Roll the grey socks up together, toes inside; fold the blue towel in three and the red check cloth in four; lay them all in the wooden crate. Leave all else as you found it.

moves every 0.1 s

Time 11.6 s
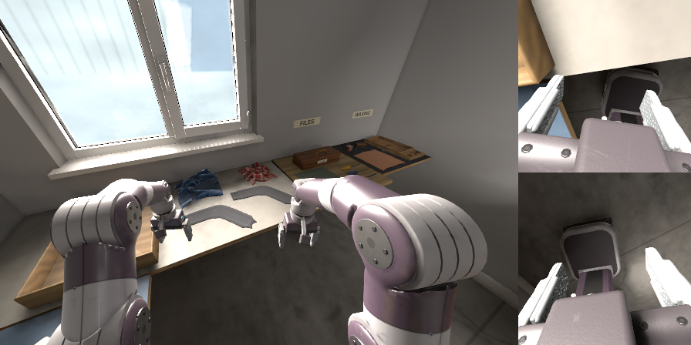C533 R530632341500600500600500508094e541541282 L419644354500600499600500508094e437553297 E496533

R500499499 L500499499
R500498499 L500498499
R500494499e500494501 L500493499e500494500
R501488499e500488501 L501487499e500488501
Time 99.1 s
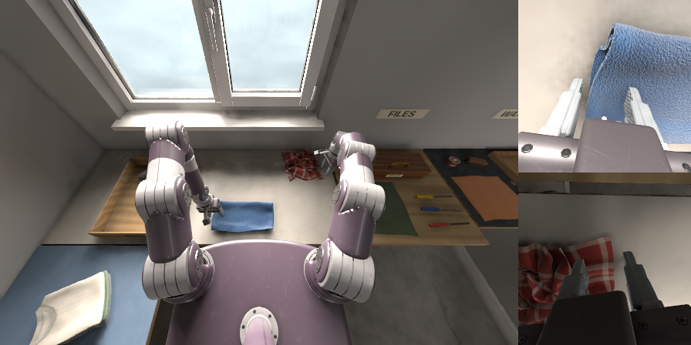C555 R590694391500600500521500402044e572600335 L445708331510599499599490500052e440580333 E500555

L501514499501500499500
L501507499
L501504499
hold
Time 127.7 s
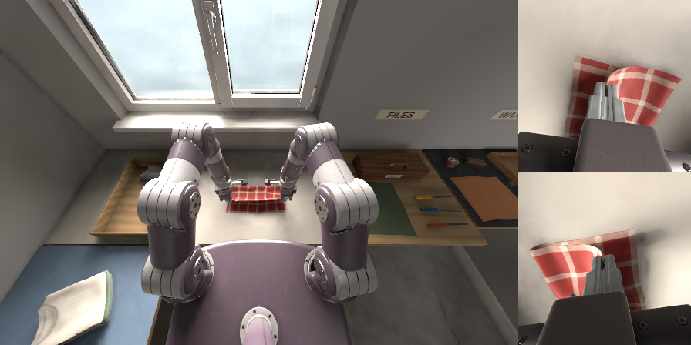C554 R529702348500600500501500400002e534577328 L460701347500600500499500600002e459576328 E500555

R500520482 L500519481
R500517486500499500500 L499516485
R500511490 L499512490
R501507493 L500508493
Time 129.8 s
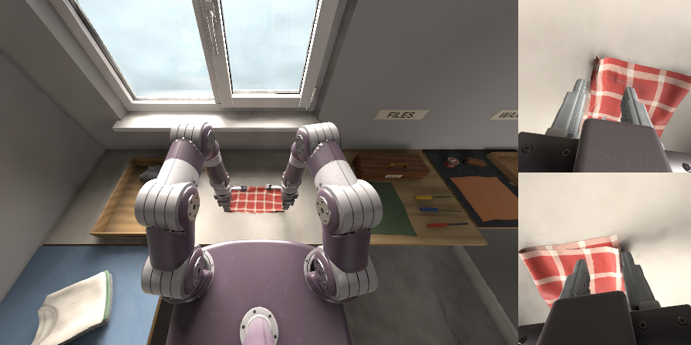C554 R531698343500600500503500400040e534575326 L460698342500600500503500600044e460574327 E500555

R521463504499493500500 L501477504500516500500
R530463506499490500500 L501484507500523500500
R541465510500487500500 L500491509500529500500
R550468512500484499500 L500496510500533500500
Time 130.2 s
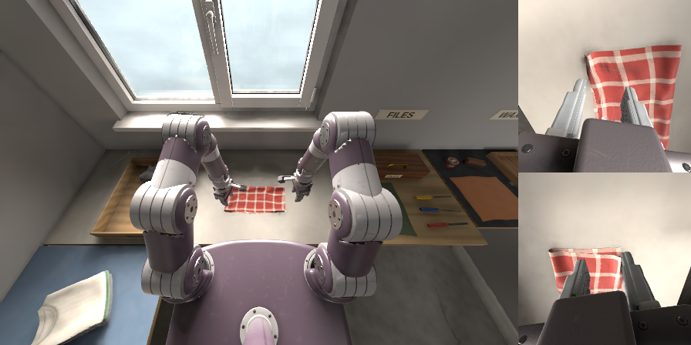C554 R545683347499600501519501402040e545563320 L460692345500600500539500592044e459568324 E500555

R555473512499482499500 L500500510500535501500
R555477512499482499500 L500501511500535501500
R550482511500484499500 L499501511500535500500
R542487509500486499500 L499502510500535500500
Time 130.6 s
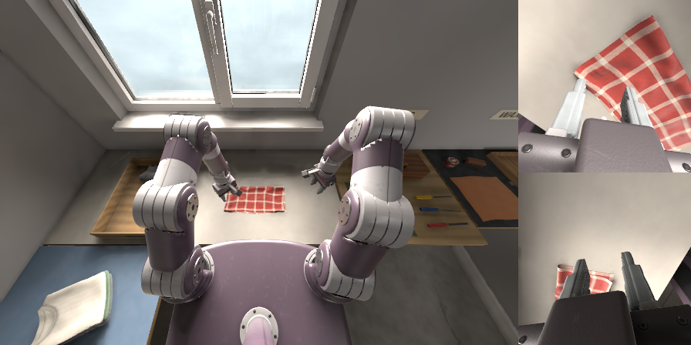C554 R566674353499600500543501409040e558558316 L460693350500600500580500560044e458570326 E500555

R531492507500490499500 L499503510500536500500
R520496504500493499500 L499503510500535500500
R510498502 L499503509501530500500
L500502507501525500500
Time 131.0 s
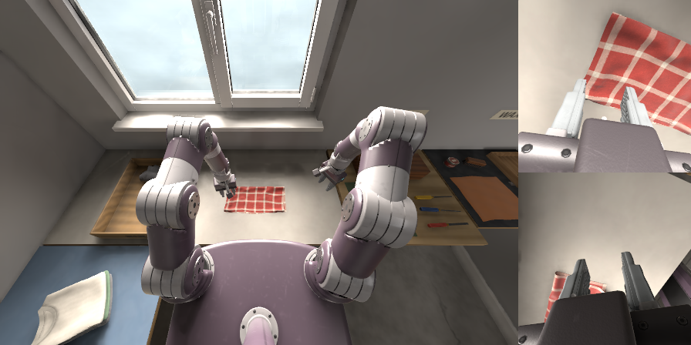C555 R574673355500600500550500414040e563558315 L460694355500600500599500516044e458572328 E500555

R500499499 L500501504500519500500
L499501502500512500500
L499500501500506500500
hold
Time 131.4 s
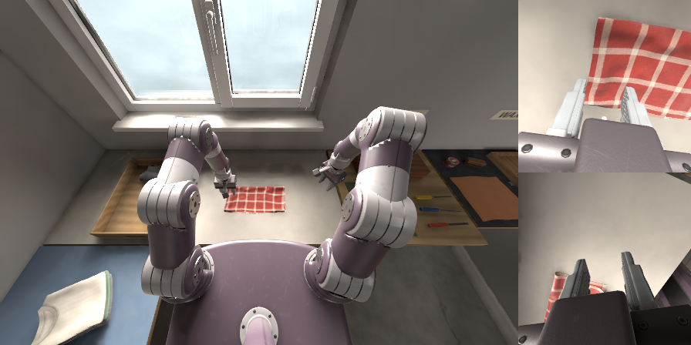C554 R574673355500600500550500414040e563558315 L460695356500600500600500500044e458574328 E500555

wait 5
L499500499
hold
hold
L500499499
Re499503497 L500500499501500500503
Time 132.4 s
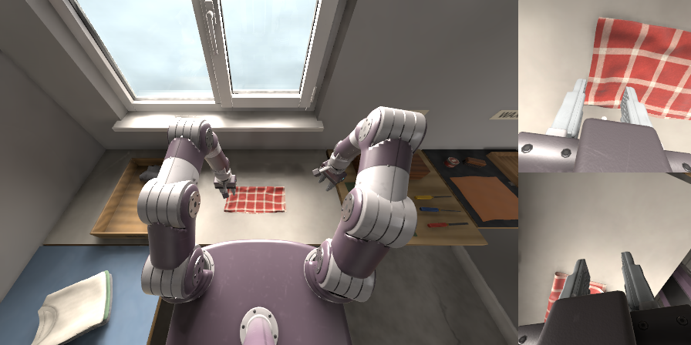C554 R574672355500600500550500413040e563558316 L460695356500600500600500500046e458574328 E500555

L498506499501500499500
L497514498500500497500
L496525499500500496500
L496532499500500496500
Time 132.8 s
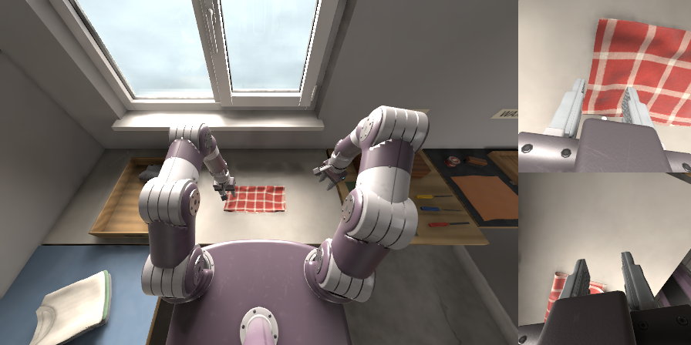C554 R574671355500600500550500413040e563557315 L459702356504600500600496500047e456578330 E500555

L498530499500500497500
L500523498
L500514498
L500507499
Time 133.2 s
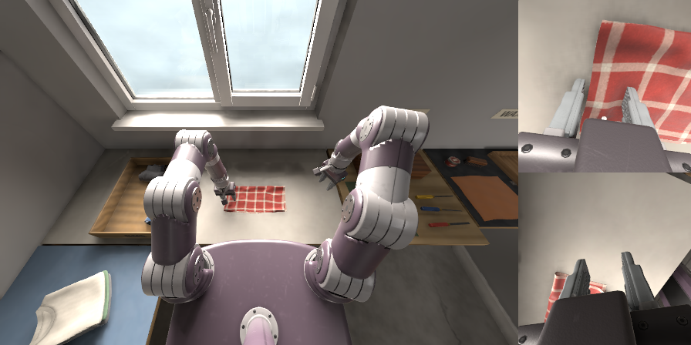C555 R574671355500600500550500413040e563557315 L459711355506600499600494500047e455587333 E500555

hold
hold
L500501500500500499500
hold
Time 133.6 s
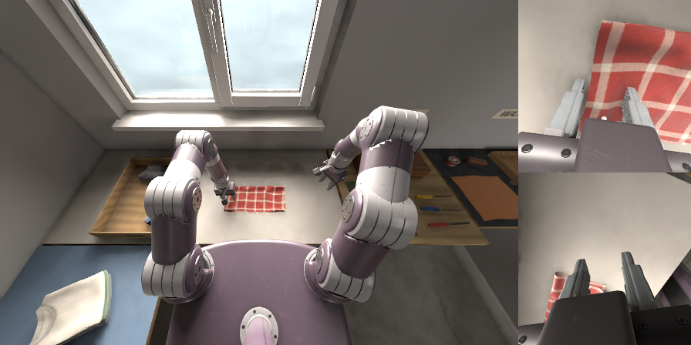C554 R574671355500600500550500413040e563557315 L459711356506600500600494500047e455587334 E500555

hold
L500501500501500499460
L500502500500500499460
L501501499500500499490
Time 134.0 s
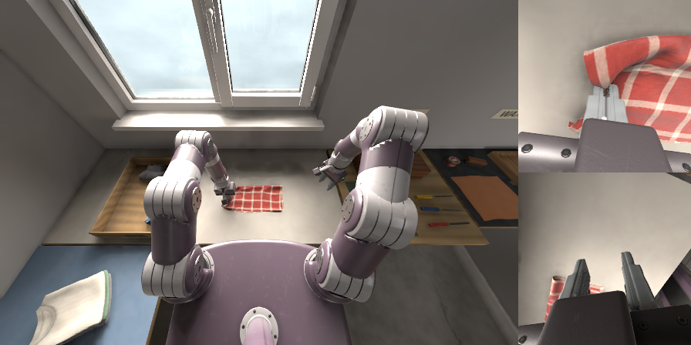C554 R574671355500600500550500413040e563557315 L459711356507600500600493500018e455588334 E500555

L500502498500500500495
L499501499
hold
hold
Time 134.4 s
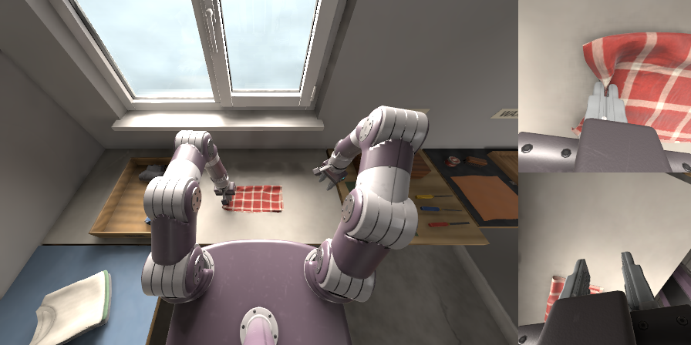C554 R574671355500600500550500413040e563557315 L459711356507600500600493500003e454588334 E500555

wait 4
L499501498
L499500498
L499497498
L499493499
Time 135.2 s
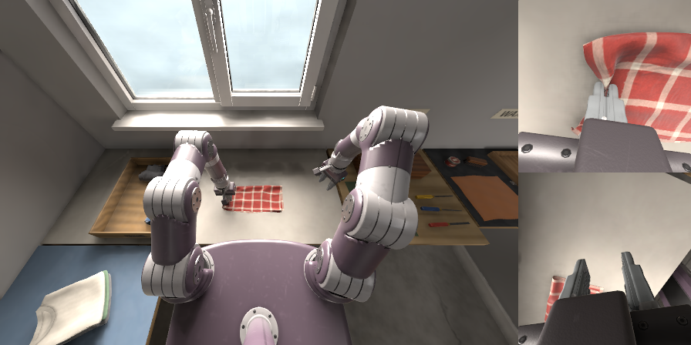C555 R574671355500600500550500413040e563557315 L459710356507600500600493500003e455587333 E500555

L499488499
L500486499
L500490499
hold
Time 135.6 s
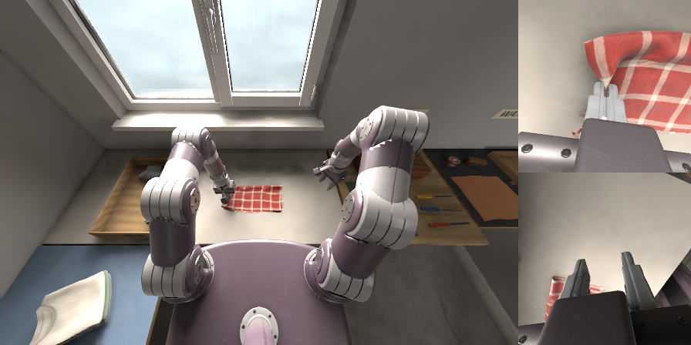C554 R574671355500600500550500413040e563557315 L459706356507600500600493500003e455583332 E500555

hold
hold
hold
L503493499500500501500
L507486499500500502500
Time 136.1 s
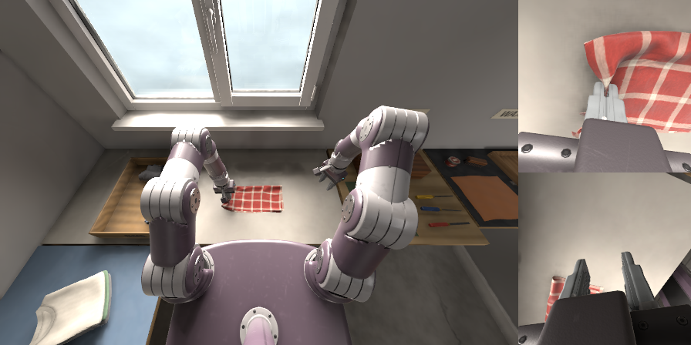C555 R574671355500600500550500413040e563557315 L459705356506600500600494500003e455582332 E500555

L514478499500500503500
L520471499500500504500
L525466499500500504500
L529466498
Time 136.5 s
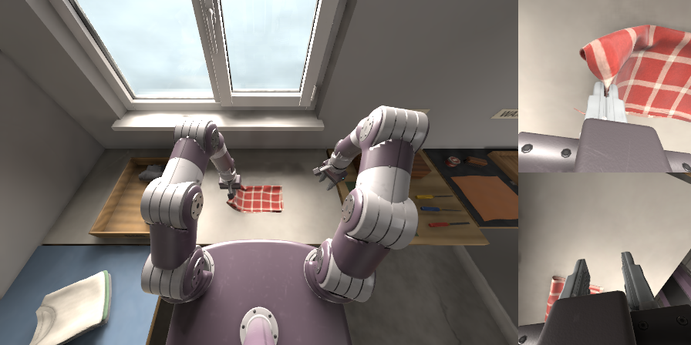C555 R574671355500600500550500413040e563557315 L467693356500600500600500500003e463572327 E500555

L533471499
L536477499
L540486500
L543494500
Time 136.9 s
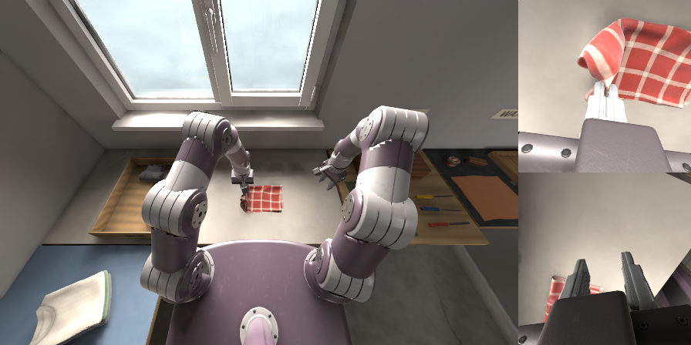C554 R574671355500600500550500413040e563557315 L483683356500600500600500500003e472566322 E500555

L544503499
L543510499
L540518498
L537523499
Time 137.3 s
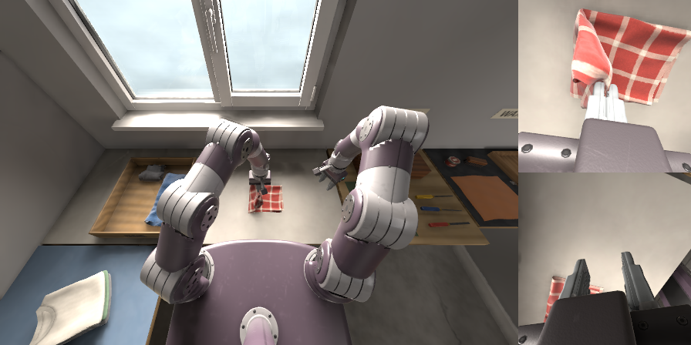C554 R574671355500600500550500413040e562557315 L501687356499600500600501500003e484572321 E500555

L535526499
L531526499
L525524499
L521522499
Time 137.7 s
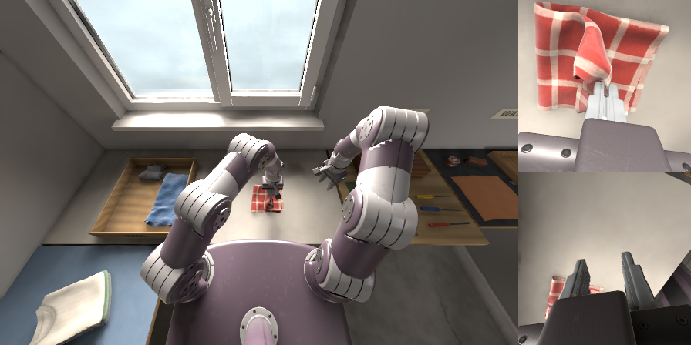C555 R574671355500600500550500413040e562557315 L514698356499600500600501500003e493584322 E500555

L517520499
L514517499
L509512499
L506508499
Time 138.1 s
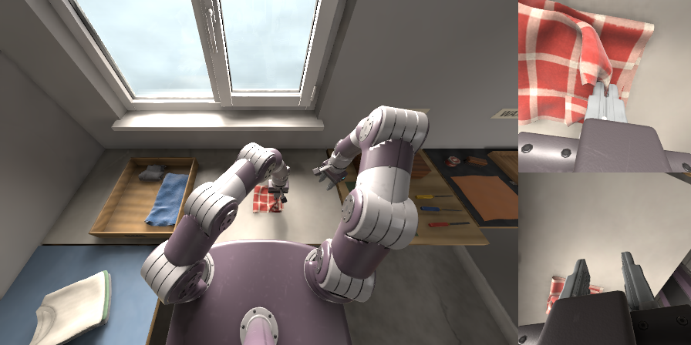C555 R574671355500600500550500413040e562557315 L521705356500600500600500500003e497592323 E500555

hold
L500501498
hold
L499499499
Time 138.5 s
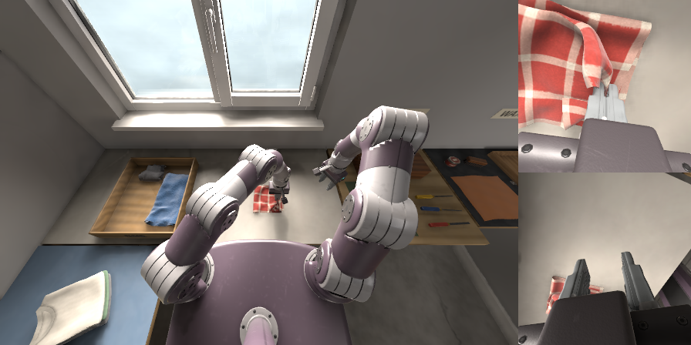C554 R574671355500600500550500413040e562557315 L522706356500600500600500500003e498593323 E500555

hold
hold
L499499500
hold
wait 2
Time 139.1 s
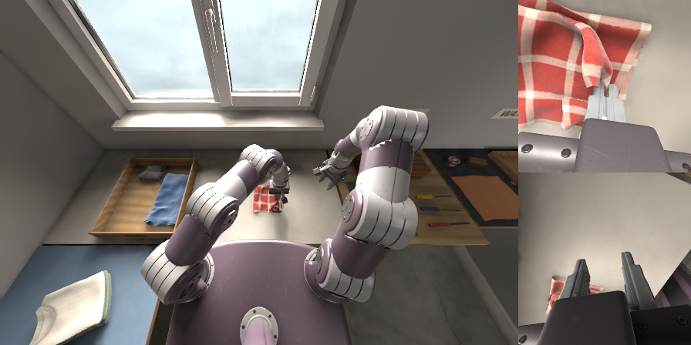C554 R574671355500600500550500413040e562557315 L522706356500600500600500500003e498593323 E500555

L499499499500500500540
L499499499500500500540
L499499499500500500528
hold
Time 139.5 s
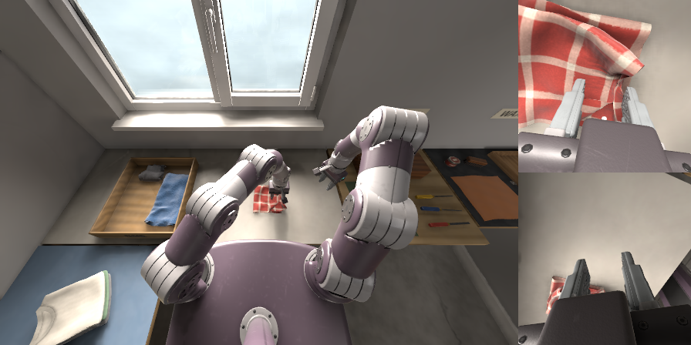C554 R574671355500600500550500413040e562557315 L522706356500600500600500500046e498593323 E500555

hold
hold
L500499499
L503499499
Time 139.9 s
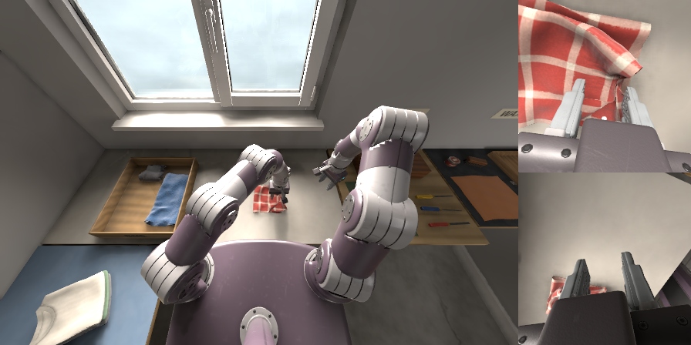C554 R574671355500600500550500413040e562557315 L522706356500600500600500500046e498593323 E500555

L506497498
L509493497
L510486497
L508479497
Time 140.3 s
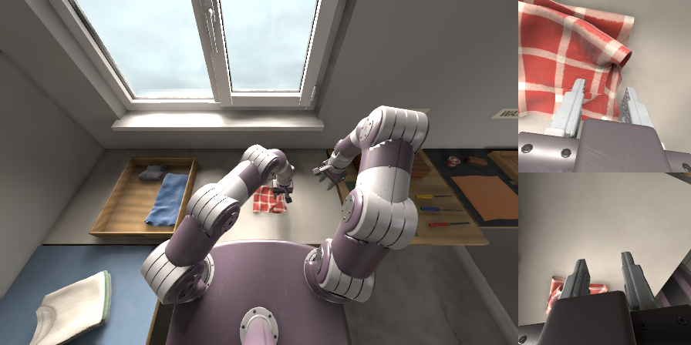C555 R574671355500600500550500413040e562557315 L526702356500600500600500500046e499592321 E500555

L498474498
L485472500
L468477500
L454486501
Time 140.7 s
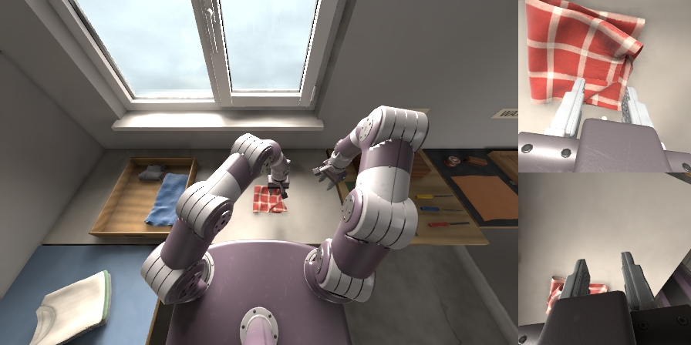C554 R574671355500600500550500413040e562557315 L517692356500600500600500500046e494581320 E500555

L449494502
L451500502
L460504501
L472505500
